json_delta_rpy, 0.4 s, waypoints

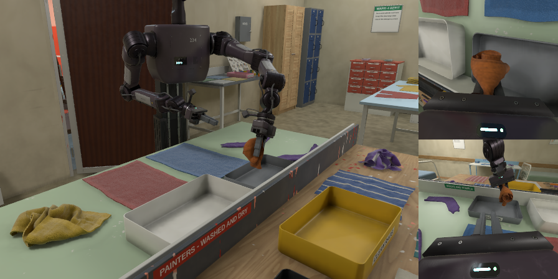R 403 0 198, 83 49 -28, 54 -83 13, 12. L 664 40 130, 20 -37 -91, -37 83 -42, 14. Base. Camera 1564 -671 562, -83 46 -31, 49 87 0

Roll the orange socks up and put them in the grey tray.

{"right": {"position": {"x": -0.1, "y": -0.1, "z": 0.0}, "rotation": {"roll": 0.3, "pitch": 0.0, "yaw": -0.1}}, "left": {"position": {"x": 30.7, "y": -6.1, "z": -30.6}, "rotation": {"roll": -0.1, "pitch": -0.4, "yaw": 0.0}, "grip": 0.10}, "base": {"forward": 0.1, "left": 0.5, "turn_left": 0.0}}
